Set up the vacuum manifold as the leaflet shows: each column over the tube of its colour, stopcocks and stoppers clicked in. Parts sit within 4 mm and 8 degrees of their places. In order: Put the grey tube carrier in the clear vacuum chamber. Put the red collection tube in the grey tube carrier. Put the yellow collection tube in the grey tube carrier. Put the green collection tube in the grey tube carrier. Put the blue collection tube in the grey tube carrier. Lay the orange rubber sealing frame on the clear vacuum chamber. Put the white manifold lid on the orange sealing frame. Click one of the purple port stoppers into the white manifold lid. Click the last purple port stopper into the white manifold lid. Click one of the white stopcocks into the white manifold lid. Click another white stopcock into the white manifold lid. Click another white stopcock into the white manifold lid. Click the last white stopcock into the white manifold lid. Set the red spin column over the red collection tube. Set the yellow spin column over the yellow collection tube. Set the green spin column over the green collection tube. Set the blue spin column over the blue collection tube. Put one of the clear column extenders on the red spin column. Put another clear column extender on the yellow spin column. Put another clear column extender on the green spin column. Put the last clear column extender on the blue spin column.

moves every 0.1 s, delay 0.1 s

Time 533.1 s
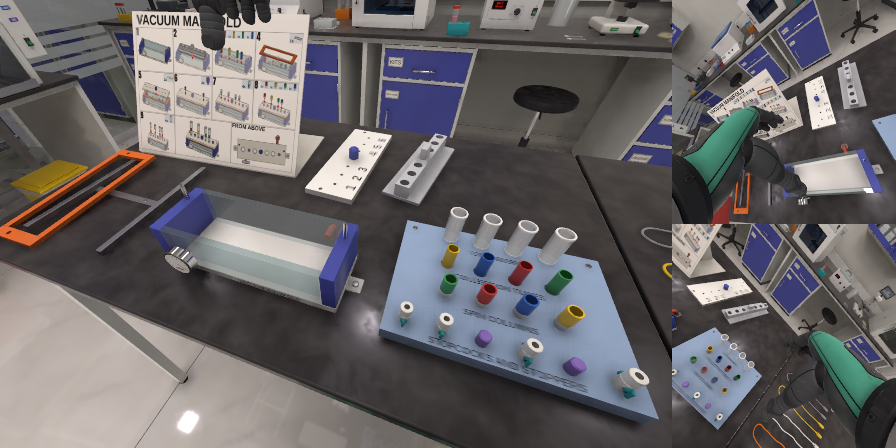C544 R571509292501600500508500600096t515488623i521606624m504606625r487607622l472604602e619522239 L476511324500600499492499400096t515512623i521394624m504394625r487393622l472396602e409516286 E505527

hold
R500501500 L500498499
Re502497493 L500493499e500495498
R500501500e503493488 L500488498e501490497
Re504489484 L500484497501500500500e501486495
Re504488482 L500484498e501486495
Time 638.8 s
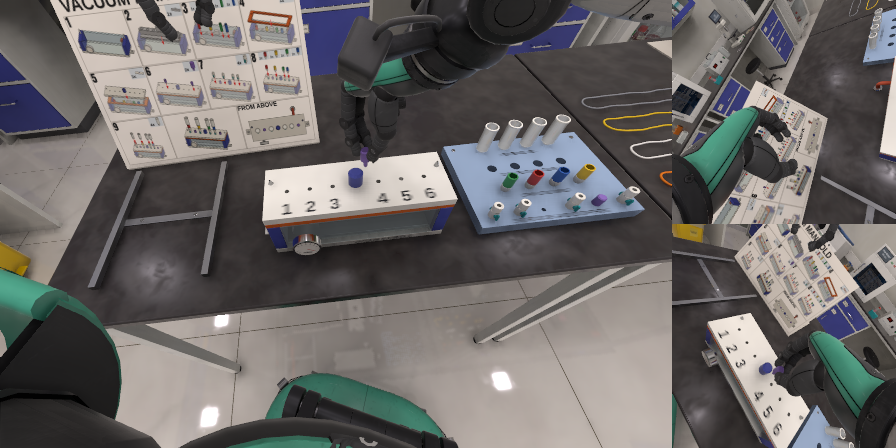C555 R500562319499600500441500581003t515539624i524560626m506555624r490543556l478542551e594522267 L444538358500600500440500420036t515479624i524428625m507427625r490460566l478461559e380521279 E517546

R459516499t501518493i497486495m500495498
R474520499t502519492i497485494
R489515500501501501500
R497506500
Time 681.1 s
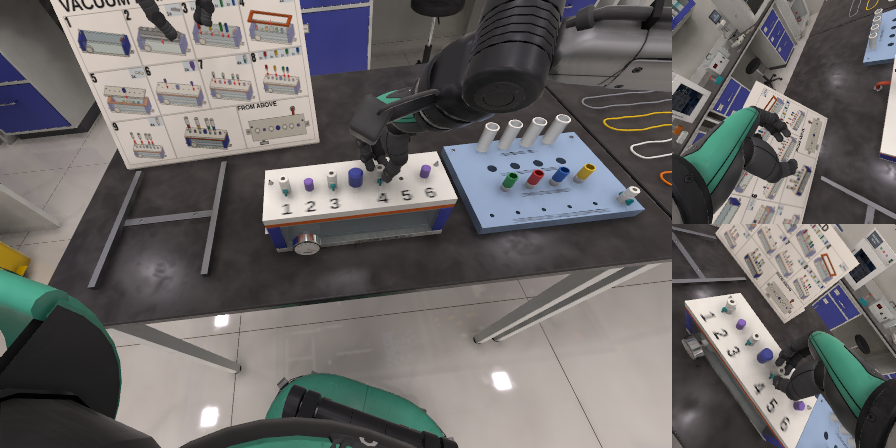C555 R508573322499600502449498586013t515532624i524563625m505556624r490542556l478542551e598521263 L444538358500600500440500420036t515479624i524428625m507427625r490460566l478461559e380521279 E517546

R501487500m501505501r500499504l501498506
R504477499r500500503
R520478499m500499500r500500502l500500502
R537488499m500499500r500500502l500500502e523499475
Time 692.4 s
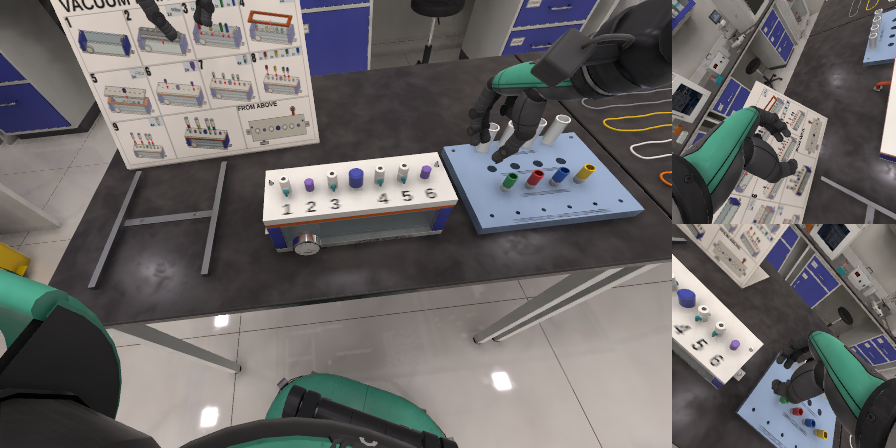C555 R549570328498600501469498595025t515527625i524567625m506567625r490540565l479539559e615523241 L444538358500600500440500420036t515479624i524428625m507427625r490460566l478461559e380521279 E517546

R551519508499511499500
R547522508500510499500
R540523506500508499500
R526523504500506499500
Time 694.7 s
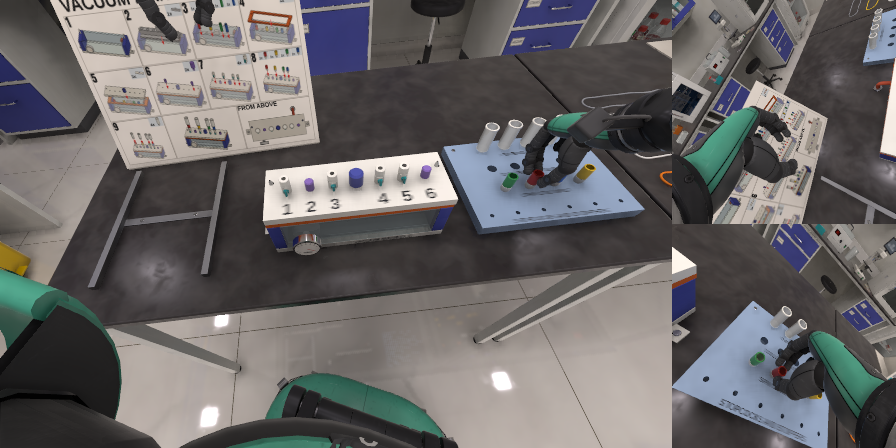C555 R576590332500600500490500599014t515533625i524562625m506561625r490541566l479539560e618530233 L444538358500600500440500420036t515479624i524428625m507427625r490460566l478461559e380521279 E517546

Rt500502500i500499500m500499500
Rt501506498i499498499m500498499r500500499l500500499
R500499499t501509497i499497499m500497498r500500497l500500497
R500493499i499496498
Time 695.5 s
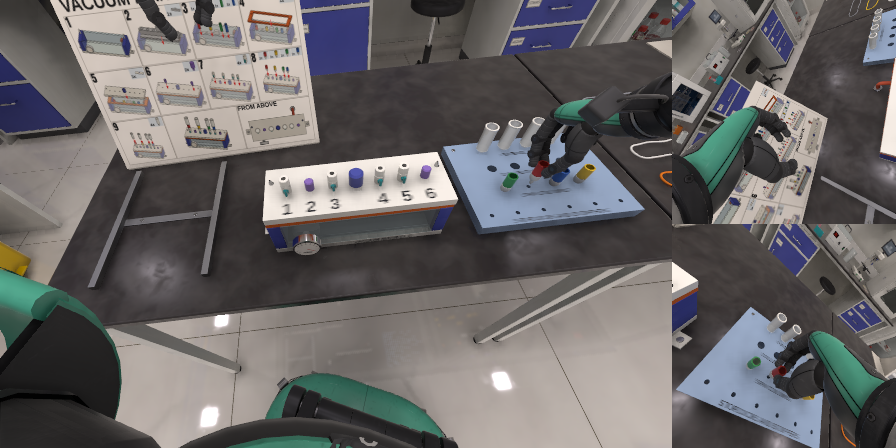C555 R575583332500600500490500599009t515535624i524560625m507558625r490540561l479539556e618529233 L444538358500600500440500420036t515479624i524428625m507427625r490460566l478461559e380521279 E517546

R464464495t500506498i499496499m500497499l500501498
R455467494500500500500r499501498e492485517
R452471494t500507498e489483521
R450476493500500501500t500508498i499495499e488485522
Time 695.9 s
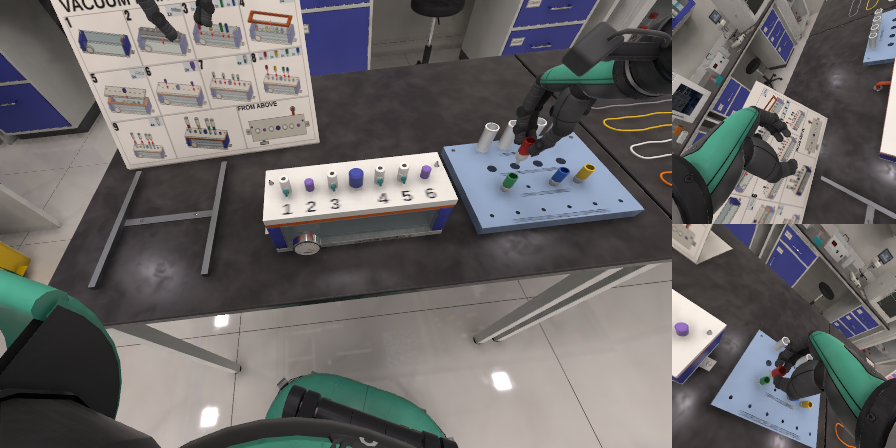C555 R560570330500600501490499599010t515534624i524560626m507559625r490541559l479541553e616524237 L444538358500600500440500420036t515479624i524428625m507427625r490460566l478461559e380521279 E517546

R448479493t500509498e484485526
R447482493r500501499l500500499e482485527
R446482493m499496498e479483528
R446484492501500501500
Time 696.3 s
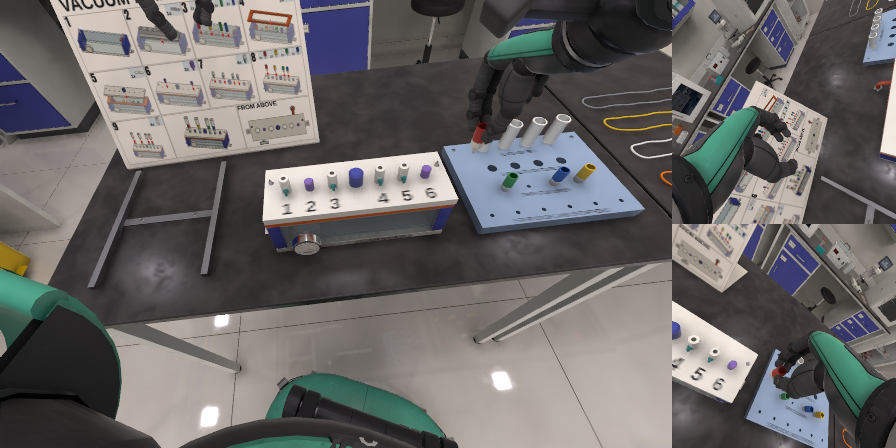C556 R542562327499600500490500599010t515535625i524560626m507559626r490541558l478541553e610517247 L444538358500600500440500420036t515479624i524428625m507427625r490460566l478461559e380521279 E517546

R445487492t501508498
R445488493t501509498
R445489493e464484528
R445491492501500501500m500497499
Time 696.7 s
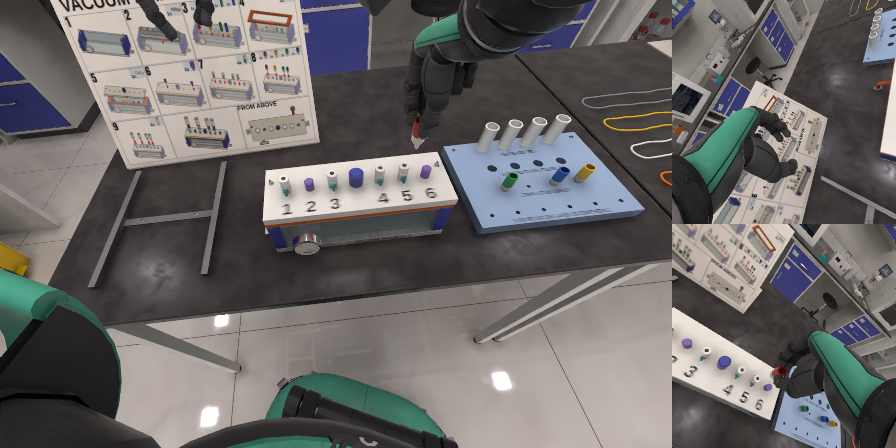C555 R520557324499600501490499599009t515535625i524560626m506558625r490542558l478541552e599512259 L444538358500600500440500420036t515479624i524428625m507427625r490460566l478461559e380521279 E517546

R445492492
R445494492
R444497492e455490521
R445502492e453491518
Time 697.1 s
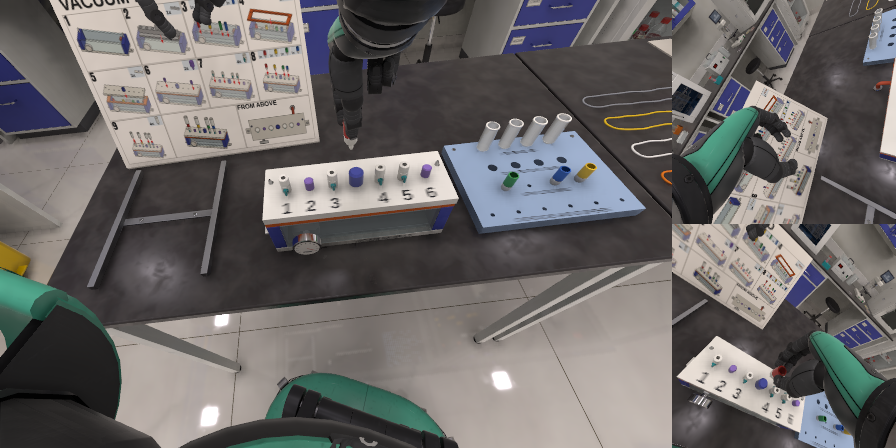C556 R495553321498600501490499599009t515535625i524560626m506559625r490542558l478541552e583506270 L444537358500600500440500420036t515479624i524428625m507427625r490460566l478461559e380521279 E517546

R447506492501500501500
R459513494
R473517496
R488514498
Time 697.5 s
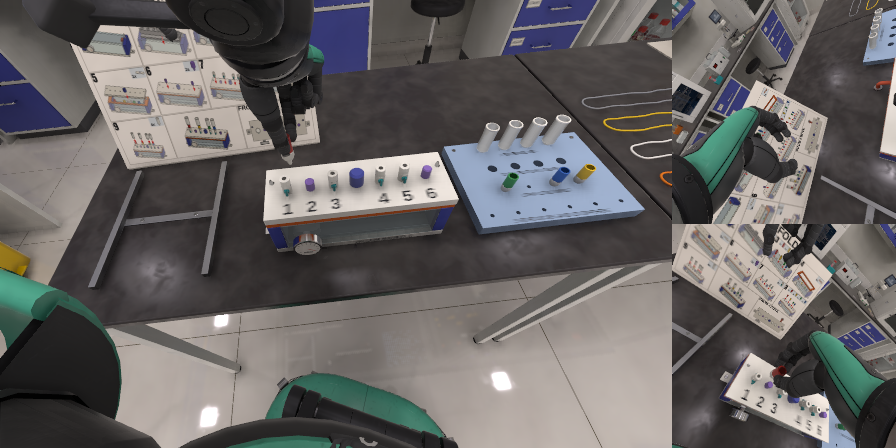C555 R477556318498600501490498599009t515535625i524560626m506559625r490542558l478541552e565505277 L444538358500600500440500420036t515479624i524428625m507427625r490460566l478461559e380521279 E517546

hold
hold
hold
R500502500499500501500
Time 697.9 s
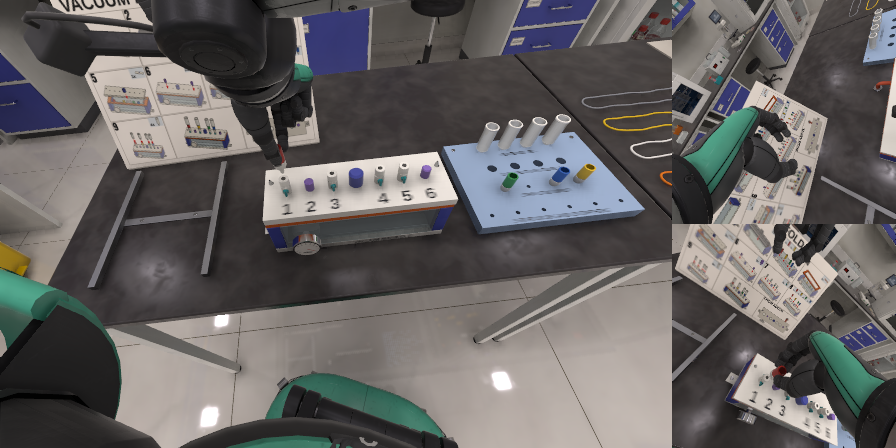C555 R474560318497600502490498599009t515535625i524560626m506559625r490542558l478541552e562506278 L444538358500600500439500420036t515479624i524428625m507427625r490460566l478461559e380521279 E517546

R500504500499500502500
R500506500
R500506499
R500508499
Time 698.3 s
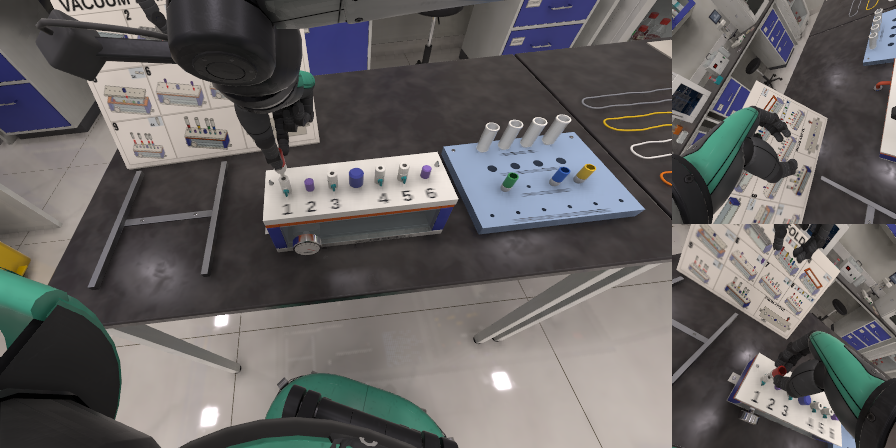C555 R473561318495600501490499599009t515535625i524560626m506559625r490542558l478541552e563507278 L444538358500600500440500420036t515479624i524428625m507427625r490460566l478461559e380521279 E517546

R500510499
R500508500
hold
hold
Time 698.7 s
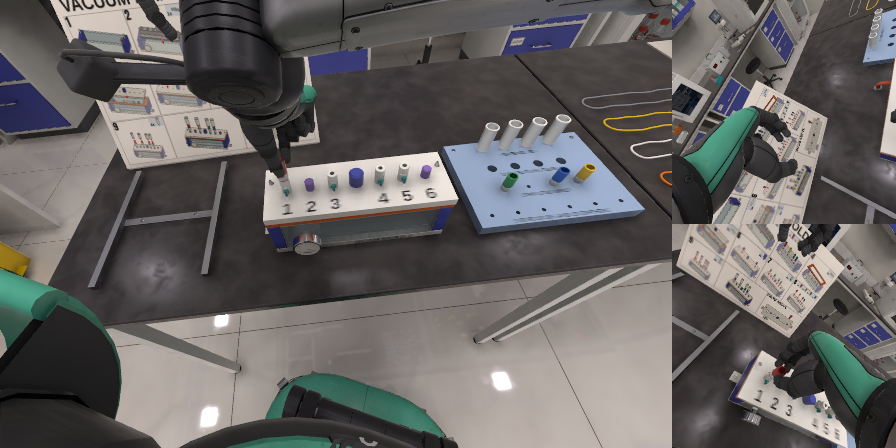C555 R473565317495600501490499599009t515535625i524560626m506559625r490542558l478541552e563509279 L444538358500600500440500420036t515479624i524428625m507427625r490460566l478461559e380521279 E517546

hold
Rt500504499i500497499m500498500
R500500500t500499500i500499500m500499500
Ri500501500m500501500
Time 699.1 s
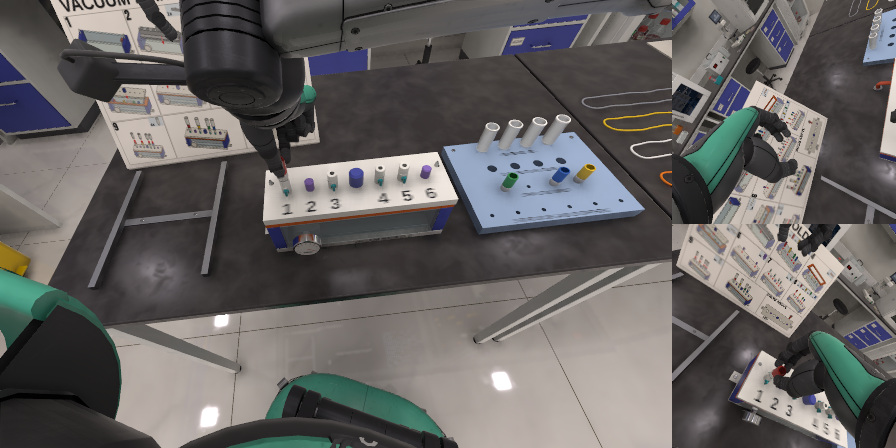C555 R473565318495600501490499599010t515534625i524560626m506559626r490542558l478541552e563509279 L444538358500600500440500420036t515479624i524428625m507427625r490460566l478461559e380521279 E517546

Rt500499500i500502500m500502500
Rt500499500i500503500m500503500
Rt500498500i500503500m500503500
Rt500493499i499506499m500507499r500499502l500499502
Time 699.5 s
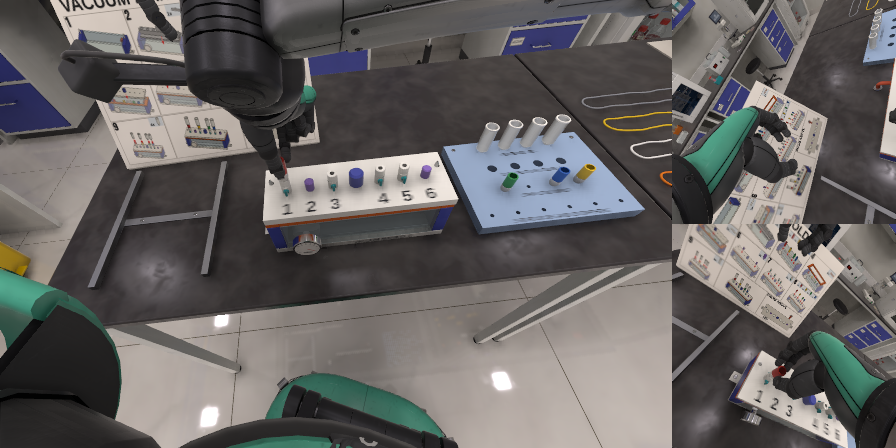C555 R473565318495600501490499599015t515532625i524562626m506561626r490542558l478541552e563509279 L444538358500600500440500420036t515479624i524428625m507427625r490460566l478461559e380521279 E517546

R501497499t500494499i500504499m500505499r500497503l501498503
R503487499r500497504l501499505
R508479501500499500500t500499500r500498503e509489494
R525483504499498500500r500500502l500500503
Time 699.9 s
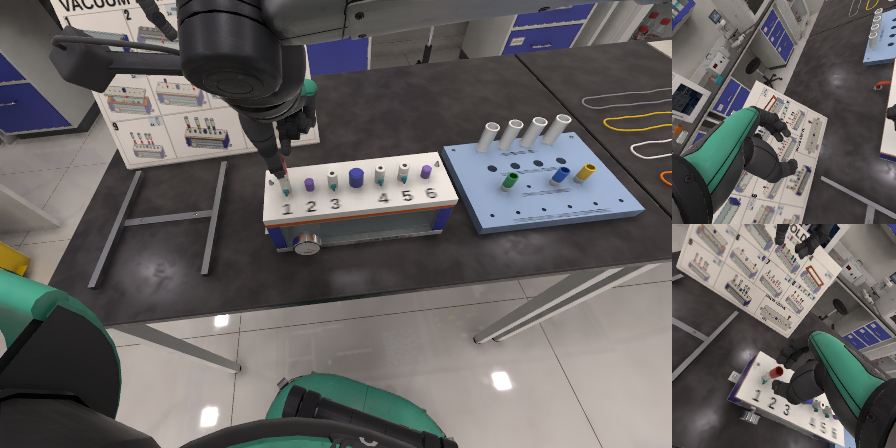C555 R474562317495600501490499599025t514526624i524567625m506567625r490539562l479539557e563509278 L444538358500600500440500420036t515479624i524428625m507427625r490460566l478461559e380521279 E517546

R542492505499496500500r500500502
R555500507499495499500l500500502
R558504508500494499500r500500502
R558506508500493499500r500501501e550512475
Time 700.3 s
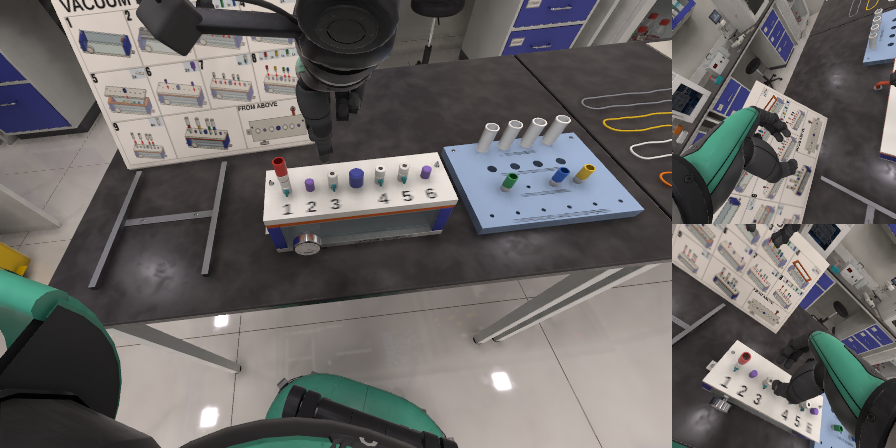C555 R491559320496600500484499599025t514527624i524567625m506567625r490539564l478539559e577508273 L444538358500600500439500420036t515479624i524428625m507427625r490460566l478461559e380521279 E517546

R556507507500493499500r500501501e547510471
R556508507500493499500r500501501e543512469
R556509507499493499500e539514468
R557509508499493499500
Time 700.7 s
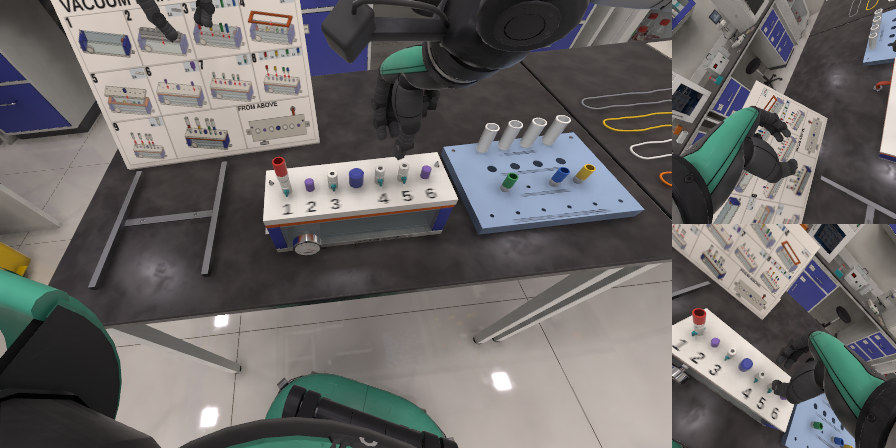C555 R515562323497600500474499597025t514527624i524567625m506567625r490540566l478539560e597513262 L444538358500600500440500420036t515479624i524428625m507427625r490460566l478461559e380521279 E517546

R557509507500493499500
R557511507500492499500
R556510507500492499500
R556511507499492500500e517511472
